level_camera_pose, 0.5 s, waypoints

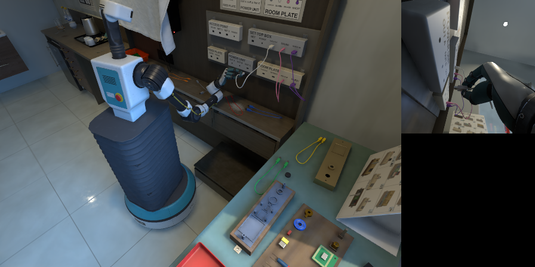R 194 655 1214, 93 -11 -36, -16 -98 -12, 3, tips 16 35 124, 24 53 125, 8 54 125, -10 42 56, -22 41 51. Base. Camera 1643, -5 68 73, 100 7 0
R548664554593489464484402488003t500500500i500500500m500500500r500500500l500500500 B500500500

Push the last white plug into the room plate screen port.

R573662534595488472483403484000t502522492i497488495m498489495
